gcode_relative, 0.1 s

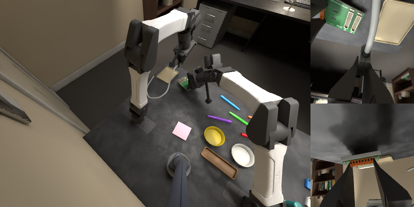R 408 181 51, 20 66 -73, -96 28 -1, 40. L 426 292 152, 37 -4 -93, 1 100 -3, 14. Camera -107 44 631, 41 33 -85, 63 -77 0

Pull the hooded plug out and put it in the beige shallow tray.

T1 G91 G1 X-0.9 Y2.6 Z-9.2 A1.3 B0.1 C0.0 S34.8
T2 G91 G1 X-0.1 Y13.2 Z-12.0 A0.1 B-0.1 C4.0 S9.2
